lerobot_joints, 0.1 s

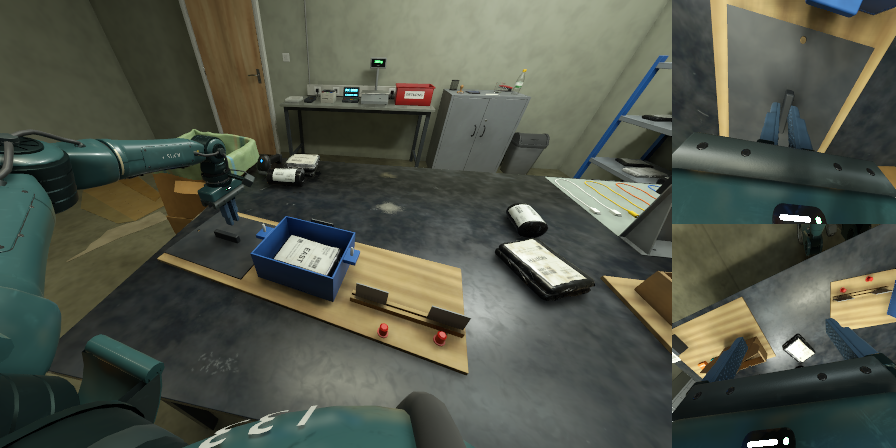R joints -1 131 31 86 -46 115 -161, 327 -384 479, 0 0 -100, 0 100 0, 110. L joints 106 58 -123 63 -73 76 -90, 520 495 102, 0 0 -100, -100 3 0, 13. Torso joints 342. Base. Head 19 38. Camera 111 28 502, 75 26 -61, 32 -95 0
{"right_j1.pos": -0.9, "right_j2.pos": 131.0, "right_j3.pos": 31.4, "right_j4.pos": 86.2, "right_j5.pos": -46.0, "right_j6.pos": 115.0, "right_j7.pos": -161.3, "right_grip.pos": 100, "left_j1.pos": 105.8, "left_j2.pos": 57.5, "left_j3.pos": -123.5, "left_j4.pos": 63.4, "left_j5.pos": -73.3, "left_j6.pos": 76.3, "left_j7.pos": -90.5, "left_grip.pos": 12, "t1.pos": 341.7, "forward.pos": 0.0, "left.pos": 0.0, "turn_left.pos": 0.0, "pan.pos": 19.0, "tilt.pos": 37.9}

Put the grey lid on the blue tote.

{"right_j1.pos": -0.9, "right_j2.pos": 131.0, "right_j3.pos": 31.4, "right_j4.pos": 86.2, "right_j5.pos": -46.0, "right_j6.pos": 115.0, "right_j7.pos": -161.3, "right_grip.pos": 100, "left_j1.pos": 103.4, "left_j2.pos": 58.9, "left_j3.pos": -123.0, "left_j4.pos": 59.3, "left_j5.pos": -72.7, "left_j6.pos": 75.8, "left_j7.pos": -95.6, "left_grip.pos": 12, "t1.pos": 341.7, "forward.pos": -0.1, "left.pos": -0.1, "turn_left.pos": 0.0, "pan.pos": 19.0, "tilt.pos": 37.9}
